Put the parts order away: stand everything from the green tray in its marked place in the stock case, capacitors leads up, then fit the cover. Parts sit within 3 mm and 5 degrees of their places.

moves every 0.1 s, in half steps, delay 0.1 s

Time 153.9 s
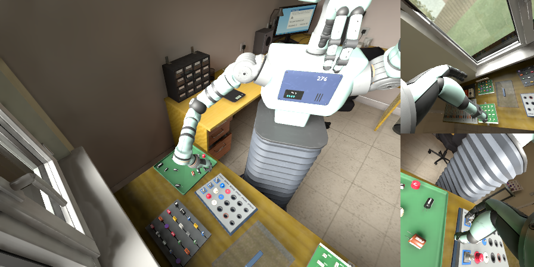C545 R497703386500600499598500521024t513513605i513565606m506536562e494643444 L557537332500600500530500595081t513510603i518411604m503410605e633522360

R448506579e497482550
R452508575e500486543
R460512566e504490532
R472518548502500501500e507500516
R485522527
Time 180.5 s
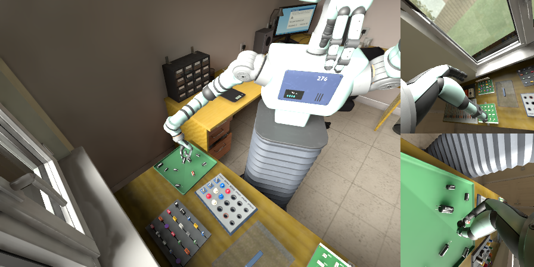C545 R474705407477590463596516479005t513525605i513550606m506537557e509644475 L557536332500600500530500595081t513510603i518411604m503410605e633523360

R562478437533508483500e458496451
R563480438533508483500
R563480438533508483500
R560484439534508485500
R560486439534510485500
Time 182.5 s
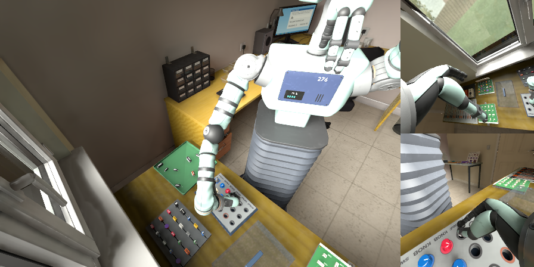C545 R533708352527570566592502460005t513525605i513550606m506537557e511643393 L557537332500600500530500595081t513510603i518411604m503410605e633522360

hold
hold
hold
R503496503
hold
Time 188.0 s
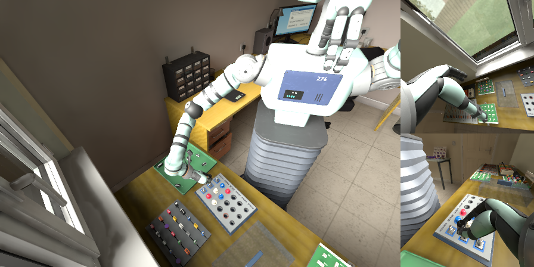C545 R502698373548575546563506423006t512524605i513549606m506537556e488638433 L557536332500600500530500595081t513510603i518411604m503410605e633522360

R425502557502536501500
R424502558502536501500
R422502557500534500500
R422508557500534500500
R428518557500532500500
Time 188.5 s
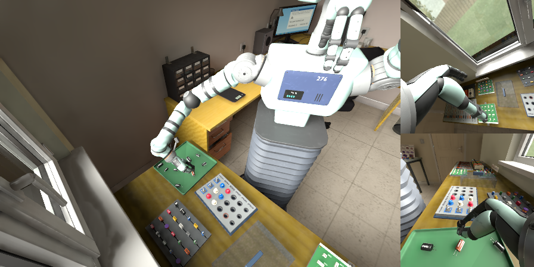C545 R480699388561575527534506406006t512524605i513549606m506537556e486634447 L557536332500600500530500595081t513510603i518411604m503410605e633523360

R452538538500528500500
R481556516502522501500
R499552504502512501500
R504534501
R506514500
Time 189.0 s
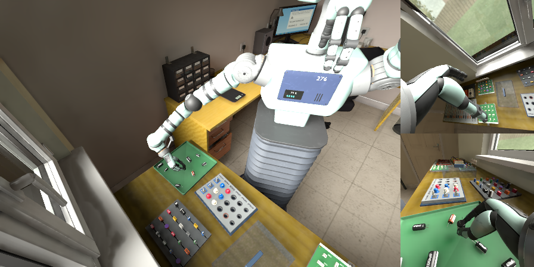C545 R469709396566574512511507401006t512524605i513549606m506537556e489638443 L557537332500600500530500595081t513510603i518411604m503410605e633523360

R504502501
hold
Rt502508498i501493498
Rt501506499i501494499
Rt500502500i500498500
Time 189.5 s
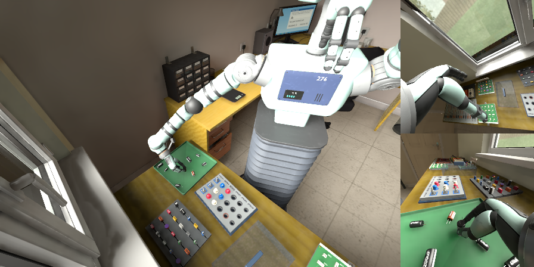C545 R469712396566575512511507401006t512524605i513549606m506537556e489639441 L557536332500600500530500595081t513510603i518411604m503410605e633523360

Rt499499500i500500499
Rt500499500i500501500
Rt500498500i500502500
R503494503t500498500i500503500
R502490501499500502500t500495499i499507499m500500501
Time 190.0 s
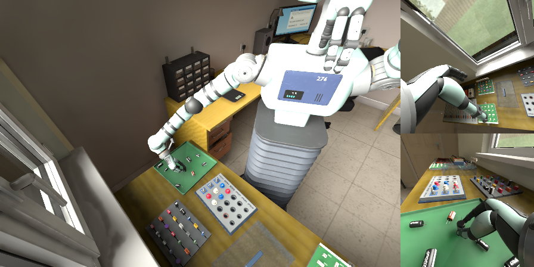C545 R469712396565575513511507401009t512522605i513551606m506537556e489639441 L557537332500600500530500595081t513510603i518411604m503410605e633523360

R502484501496498507500t500491499i499512499m500500502
R502476501494496516500i500512500
R503476503492494522500t501495500m500500502
R506478502489492528500t501499500m500500504
R506480502488492529500m500500504
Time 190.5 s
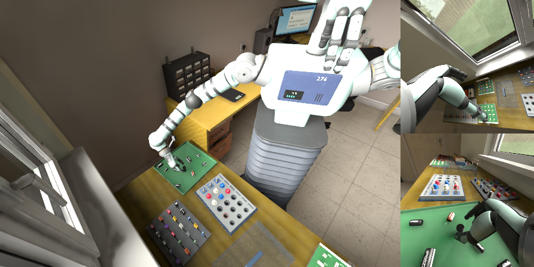C545 R469709396557582511514504401024t512514604i513564606m506537558e489637451 L557537332500600500530500595081t513510603i518411604m503410605e633523360

R503482503489492528500
R502480501491492529500
R502482501492492525500
R502488501495496515500
hold
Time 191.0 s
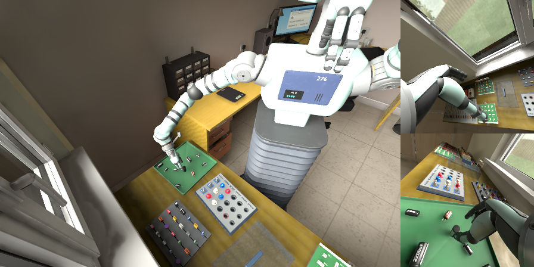C545 R468705396533594507520500402024t513514604i513565606m506537562e491633464 L557536332500600500530500595081t513510603i518411604m503410605e633523360

hold
hold
R503506503t500505500i500494499
R507518504
R510522503t500505500i500494500
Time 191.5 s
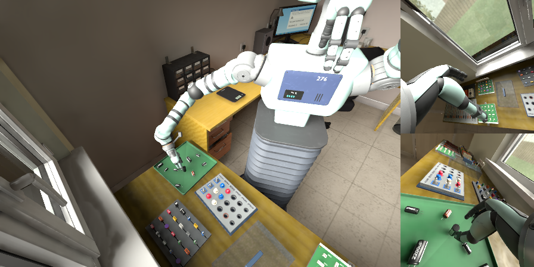C545 R468706396530595506521500402020t513516604i513562605m506537562e491633464 L557537332500600500530500595081t513510603i518411604m503410605e633523360

R509522505t500504500i500496500
R507518504t500504500i500496500
R509512502i500495500
R506504502t500504500i500496500
Rt500504500i500496500
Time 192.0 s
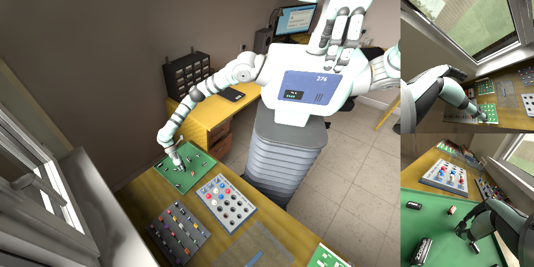C545 R470712397530595506521500402011t513522604i513555605m506537562e493637463 L557536332500600500530500595081t513510603i518411604m503410605e633523360

Rt500504500i500495500
R503496500t500504500i500495500
Rt500501500i500499500
Rt500505498i501496498m500500499
Ri501495498m500500497
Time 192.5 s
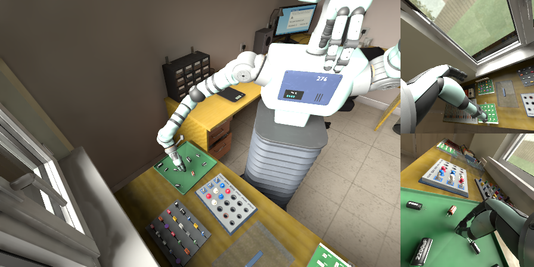C545 R470712397530595506521500402007t513524605i513552606m506537562e493637463 L557536332500600500530500595081t513510603i518411604m503410605e633523360

Rt500507498i501494498
Rt500506499m500500497
Rm500500497
R503494500
R505476497m500500498
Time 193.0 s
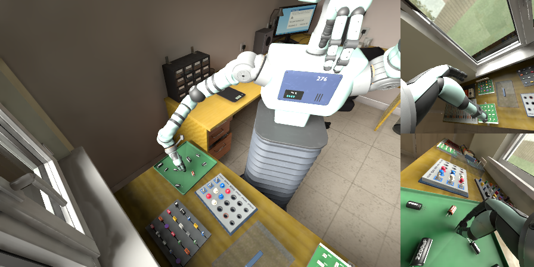C545 R470712397530595506521500402006t513525604i513552605m506537558e493637463 L557537332500600500530500595081t513510603i518411604m503410605e633523360

R511458491
R530456468500502500500
R549460442
R560466427498504499500
R564472423
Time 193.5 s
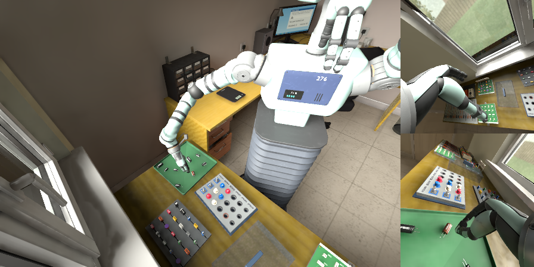C545 R477703387529595506520500402006t513525604i513552605m506537556e491633465 L557536332500600500530500595081t513510603i518411604m503410605e633523360

R565474421498504499500
R563474420500504500500
R565478421499504502500
R565482421497504500500
R565486421498504499500
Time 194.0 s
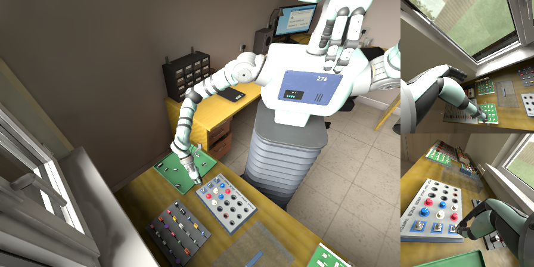C545 R493697367529595505517500401006t513525604i513552605m506537556e489635455 L557537332500600500530500595081t513510603i518411604m503410605e633523360

R566490423498504499500
R568490421498504499500
R564496423500504500500
R548520444499504502500
R530544465
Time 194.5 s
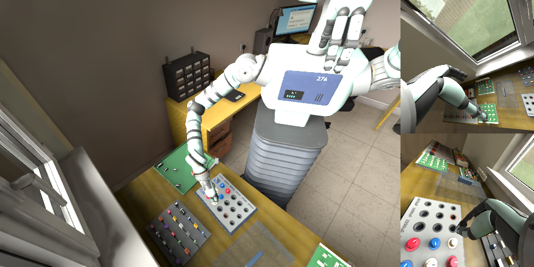C545 R512697343530595504513500401006t513525604i513552605m506537556e491642438 L557537332500600500530500595081t513510603i518411604m503410605e633523360

R515548486
R504538498500502500500
R503520503
hold
R502498501
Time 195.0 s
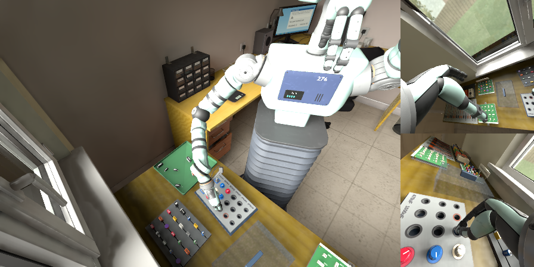C545 R515707340531595503511499401006t513525604i513552605m506537556e497647432 L557537332500600500530500595081t513510603i518411604m503410605e633523360

hold
hold
R502498501
R502500501
R502504501
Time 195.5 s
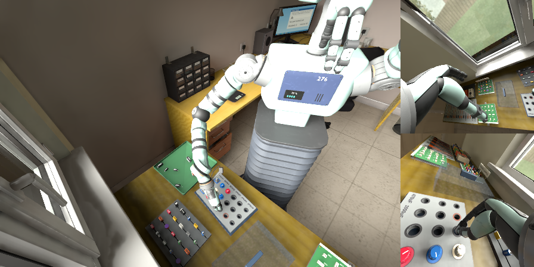C545 R515707340530595503511499401006t513525604i513552605m506537556e497648432 L557537332500600500530500595081t513510603i518411604m503410605e633523360

R502508501
R502508501
R503506500
R503508500500500500500
R502508501
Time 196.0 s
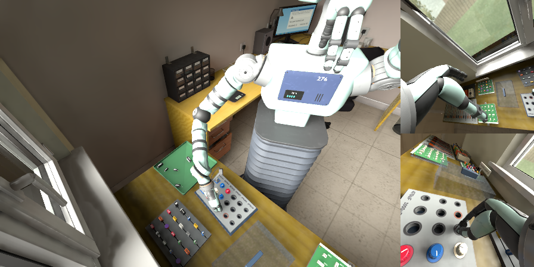C545 R515710340531595503511499401006t513525604i513552605m506537556e498648432 L557537332500600500530500595081t513510603i518411604m503410605e633523360

R502504501
hold
R502498501
hold
hold
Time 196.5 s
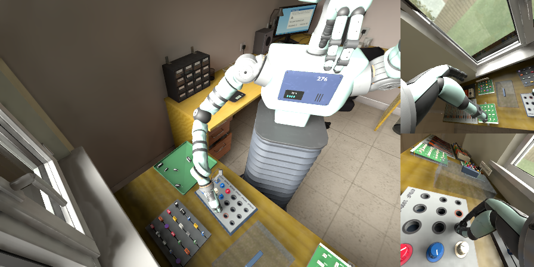C545 R514711340531595503511499401006t513525604i513552605m506537556e499649431 L557537332500600500530500595081t513510603i518411604m503410605e633523360

Rt501503499i500497499
R502498501t500501500i500499500
Rt500499500i500501500
Rt500498500i500502500
R503496503t500498500i500502500
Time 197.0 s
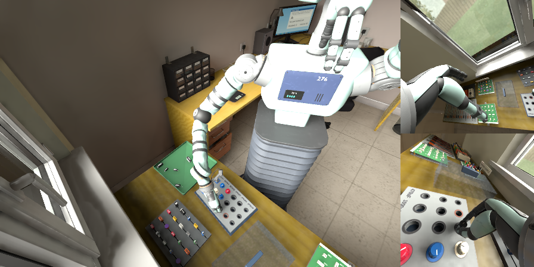C545 R514712340531595503511499401007t513525604i513552605m506537556e499649431 L557537332500600500530500595081t513510603i518411604m503410605e633523360

R502490501t500497500i500503500
R499472504500498503500t500492500i500508500m500500502
R492456512499496507500t500491500i500510500e484486515
R469462534497490516500m500500505e479480534
R443476557496486523500
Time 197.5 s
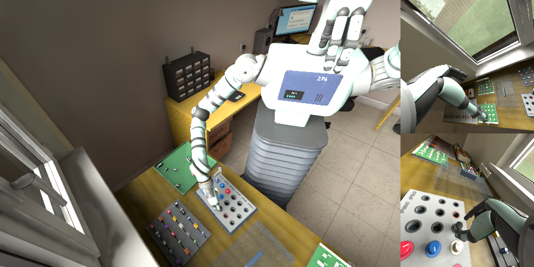C545 R513707341528596503513500401018t513518605i513560605m506537558e497647433 L557537332500600500530500595081t513510603i518411604m503410605e633522360

R431486568495482527500
R429492571494480529500m499500502
R430494569492480528500
R431496568491482529500m500500501
R434496565490482531500
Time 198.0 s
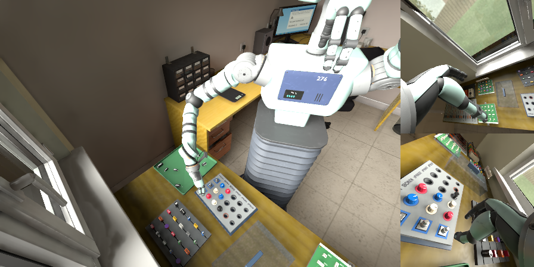C545 R494704358503600500529499404024t513514604i513564605m505537562e489638449 L557536332500600500530500595081t513510603i518411604m503410605e633522360

R437496564490480531500e497472556
R437498564488480529500e504476554
R436500566487480528500e508480549
R434504568487480528500e517488548
R434508568485482530500
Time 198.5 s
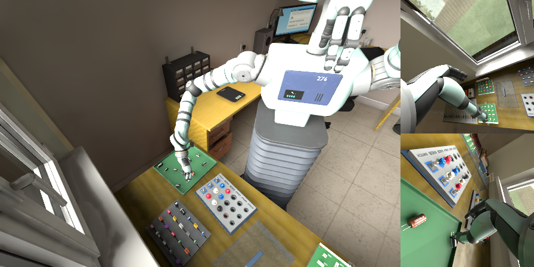C545 R472704378474595485549499413024t513514604i513564605m505537562e489630465 L557536332500600500530500595081t513510603i518411604m503410605e633522360

R433510566484482528500
R431510568484480528500
R429510571482480527500
R428510572481480526500
R429510568482482524500
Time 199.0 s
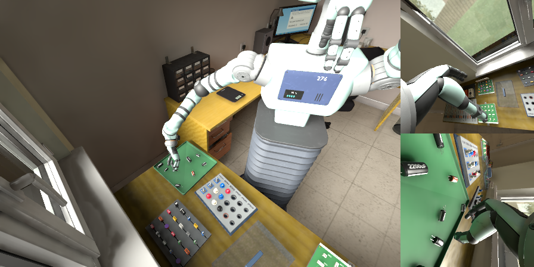C545 R451707396457583464564499423024t513514604i513564605m505537562e499636474 L557536332500600500530500595081t513510603i518411604m503410605e633522360

R434512562485486521500
R451512548490490515500
R467510532492492509500
R484504515
R497498503
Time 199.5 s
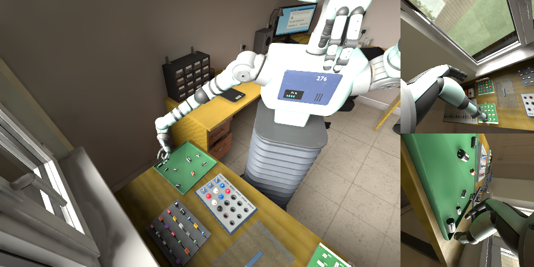C545 R437710409451571449572499430024t513514604i513564605m505537562e501642466 L557536332500600500530500595081t513510603i518411604m503410605e633522360

R501496498502500501500
R503496500
R503498500503500503500t500503500i500498500
R505506497512500513500t500505500i500495500
R508514494520500523500
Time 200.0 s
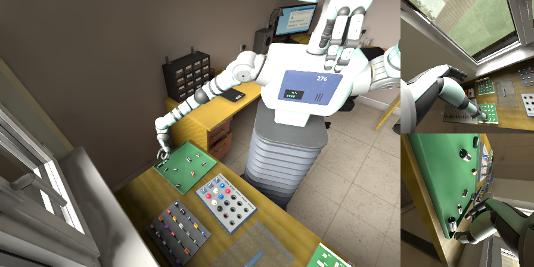C545 R437710409450571450572503431022t513515604i513563605m505537562e500642466 L557536332500600500530500595081t513510603i518411604m503410605e633522359

R507514495519500521500t500505500i500495500
R505512497514500517500t500504500i500495500
R505510497514500515500t500504500i500495500
R504510498514500515500t500504500i500495500
R504510498512500513500t500504500i500495500
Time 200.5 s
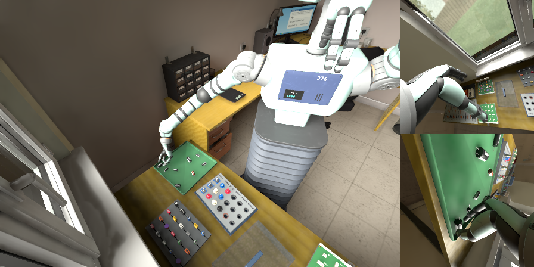C545 R437715408437568462569526433012t513521605i513556605m506537562e503643470 L557536332500600500530500595081t513510603i518411604m503410605e633522360

R504508498509500508500t500504500i500495500e495494503
R503504500505500504500t499504500i500495500e493494502
Rt499505500i500495500e498500499
Rt500503499i500497499
Rt501506498i501495498m500500497
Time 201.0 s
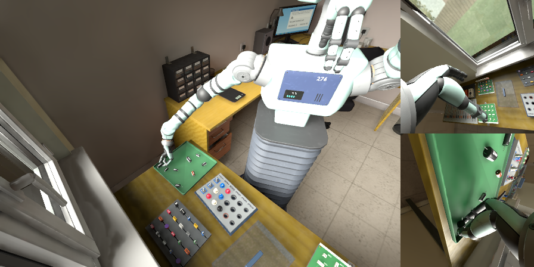C545 R437717408433566465568534435006t512525605i513551606m506537562e503642471 L557536332500600500530500595081t513510603i518411604m503410605e633523360

Rt502505498
Rt502508498i501492498
Rm500500497
hold
hold
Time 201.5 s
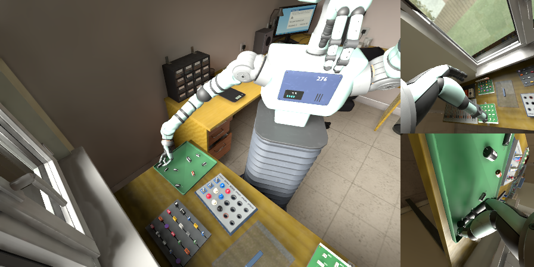C545 R437717408434566465568534435005t513525604i513550606m506537559e503642470 L557536332500600500530500595081t513510603i518411604m503410605e633523360

Ri501493498m500500498
R503492500
R507474498501504496500
R515456492501506490500
R541454474506512481500
R564462460512518476500
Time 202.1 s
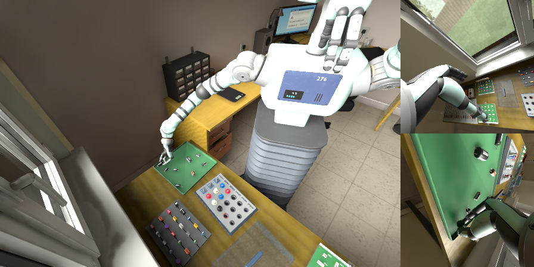C545 R439712408435569467567532433005t513526604i513550606m506537556e502638474 L557537332500600500530500595081t513510603i518411604m503410605e633523360

R560474464510516479500
R546484474507514482500
R538488477506512484500
R535488477506510484500
R535488477505510485500
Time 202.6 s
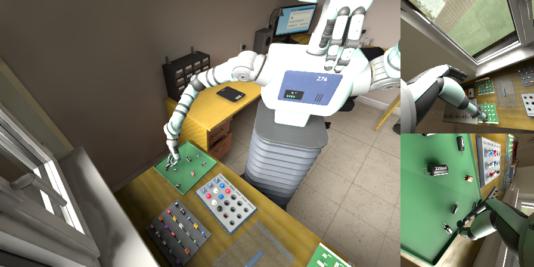C545 R452707400444581482562527427005t513526604i513550606m506537556e494628476 L557536332500600500530500595081t513510603i518411604m503410605e633523360

R534488479505512485500
R534486479505512485500
R535486480505512485500
R535488480505512485500
R533490480504512483500
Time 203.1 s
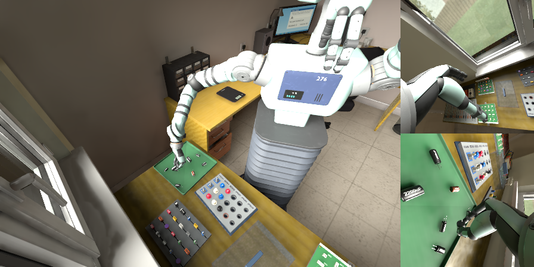C545 R462704394456589493557521420005t513526604i513550606m506537556e491625473 L557536332500600500530500595081t513510603i518411604m503410605e633523360

R531488479503512484500
R533488480503512484500
R531490482503512484500
R531488482503512484500
R531488482503512484500
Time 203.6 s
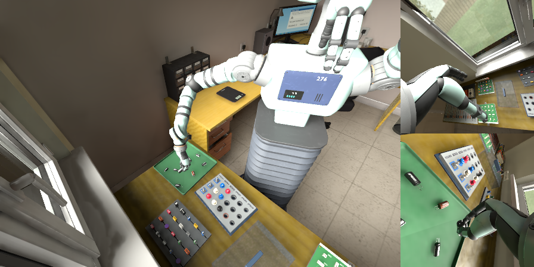C545 R471703388469595500550516415005t513526604i513550606m506537556e489625470 L557537332500600500530500595081t513510603i518411604m503410605e633523360

R531490482503512484500
R531490482502512486500
R531490482502514486500
R530490483502514486500
R530490483500512484500e504512493
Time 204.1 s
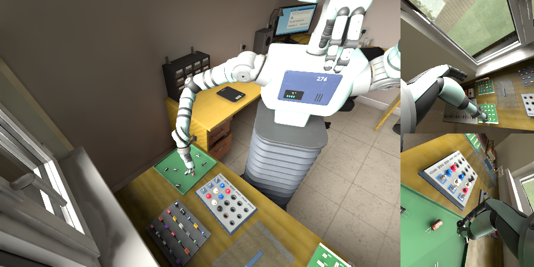C545 R479701383484599506541512410005t513526604i513550606m506537556e488626467 L557537332500600500530500595081t513510603i518411604m503410605e633523360

R530490483500512484500e505514491
R530492483500514484500
R531494482500514484500
R531492482500514484500
R530492483500514484500
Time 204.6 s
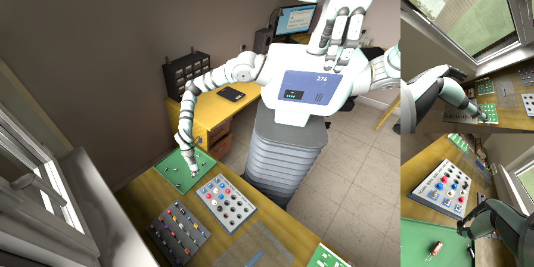C545 R487699379498600508532508405005t513526604i513550606m506537556e489629464 L557536332500600500530500595081t513510603i518411604m503410605e633523360

R531494485500514484500
R531494485500512484500
R530494483500512484500
R530494483499514486500
R531494485499514486500
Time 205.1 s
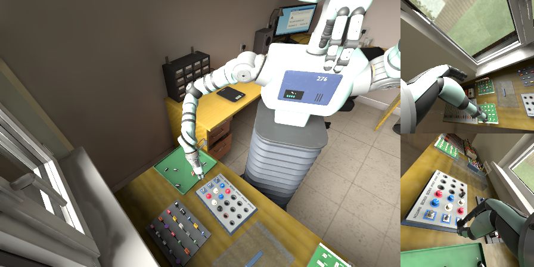C545 R496698374516598508519504402005t513526604i513550606m506537556e490632462 L557537332500600500530500595081t513510603i518411604m503410605e633523360

R533494483499514486500
R533494483497514485500
R531494485497514485500
R531494485499514486500
R533494483497514485500
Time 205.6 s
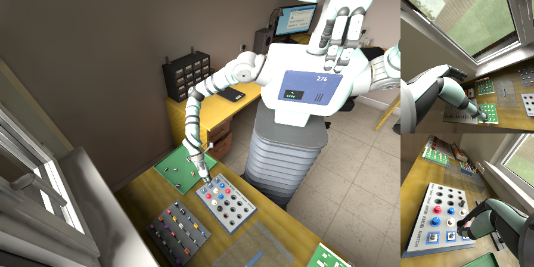C545 R504698369529595504507502400005t513526604i513550606m506537556e492636460 L557537332500600500530500595081t513510603i518411604m503410605e633523360

R533494483497514485500e521524497
R533496483499514486500
R534496482497514485500
R536494483497514485500
R538494483497514485500
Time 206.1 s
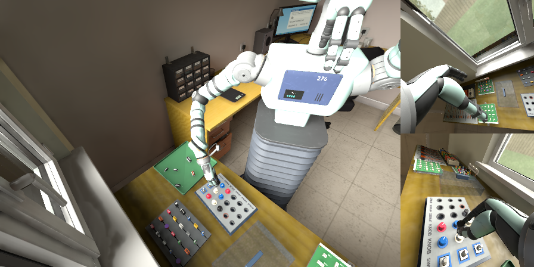C545 R514697363545589497492500400005t513526604i513550606m506537556e497642459 L557537332500600500530500595081t513510603i518411604m503410605e633522360

R552494473497516479500
R564498465494520474500
R557522470492520472500
R543546481494518474500
R523550491494512482500
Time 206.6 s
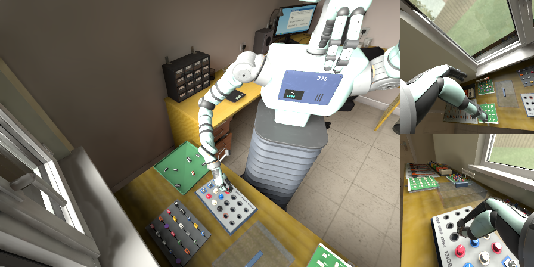C545 R528698355561577484476500403005t513526604i513550606m506537556e507651457 L557537332500600500530500595081t513510603i518411604m503410605e633522360

R507542498497508492500e526518494
R500522503
R500506503
hold
hold
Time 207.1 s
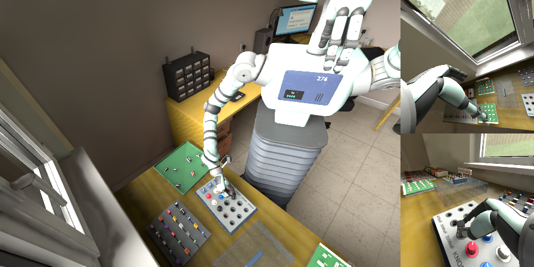C545 R531707354567571478469500405005t513526604i513550606m506537556e512655455 L557537332500600500530500595081t513510603i518411604m503410605e633523360

hold
R503498503499500502500
R503500503495500503500
R503504503
R503506503t500507499i501492498m500500499
R502508501
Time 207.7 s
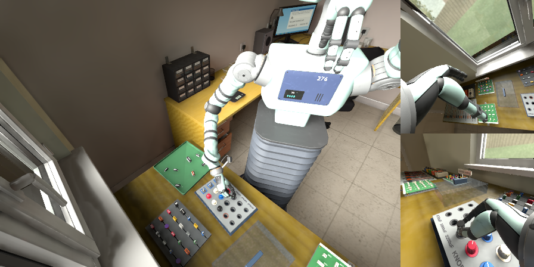C545 R531708354566572477469497405005t513526604i513550606m506537556e513656456 L557537332500600500530500595081t513510603i518411604m503410605e633523360

R502508501
R502508501
R502508501
R503506500
hold
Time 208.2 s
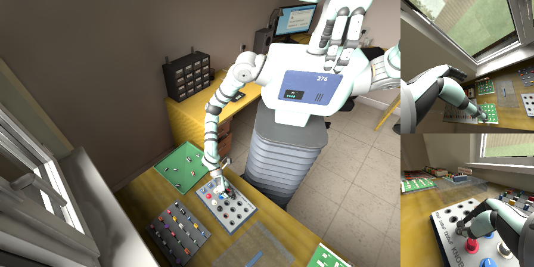C545 R531712354566572477469497405005t513525605i513550606m506537555e514656455 L557537332500600500530500595081t513510603i518411604m503410605e633523360

R503498503
hold
hold
Rt501504499i501496499
Rt500501500i500499500
